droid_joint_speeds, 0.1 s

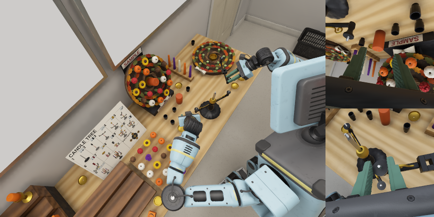R joints 100 38 -58 103 -94 70 -4, 565 -81 265, 31 63 -71, 90 -44 -1, 25. L joints 107 67 -77 124 -112 63 36, 532 253 203, 58 -27 -77, 42 91 0, 45. Torso joints 416. Base. Camera 200 515 1113, 44 -16 -88, -53 -84 -11

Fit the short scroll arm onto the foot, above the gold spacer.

[0.14, -0.34, 0.05, 0.09, 0.40, 0.23, -0.29, 1.00, 0.00, 0.00, 0.00, 0.00, 0.00, 0.00, 0.00, 0.59, 0.000, 0.000, 0.000, 0.00]
